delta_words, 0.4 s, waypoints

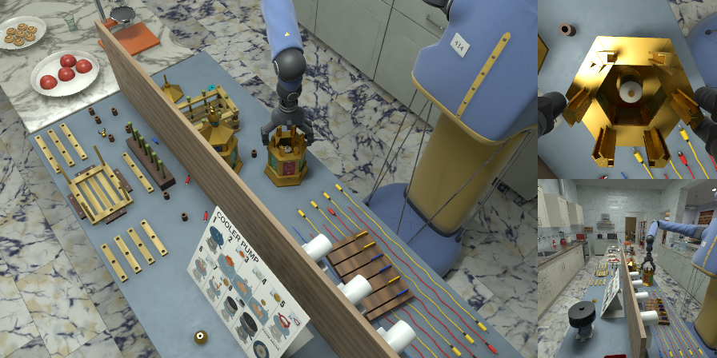R 60 1214 984, 0 100 6, 100 -1 8, 123, tips 0 -71 177, 15 74 178, -15 76 177. Base. Camera 2202, 0 83 56, 100 0 0

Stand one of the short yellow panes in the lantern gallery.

R up 4 near 1 tipaway 0 close 5t500499500i500496500m500494501 B500500500
